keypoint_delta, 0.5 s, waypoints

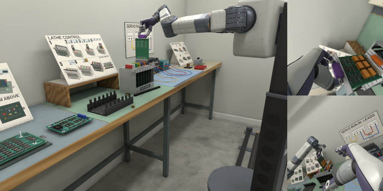R 505 -17 1576, -78 23 -58, -62 -31 72, 96, tips 15 -12 123, 21 106 124, 4 106 125, -13 107 122, -28 104 102. L -8 24 1480, -35 75 -56, 85 0 -53, 27, tips 16 -17 124, 15 -74 125, 7 -44 63, -10 -42 56, -22 -42 51. Base. Camera 1216, 0 29 96, 100 1 0

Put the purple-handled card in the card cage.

R500500500t500500500 L515536534487500509513500493t502471492i503529491m500500500r500500500l501501501 B500500500
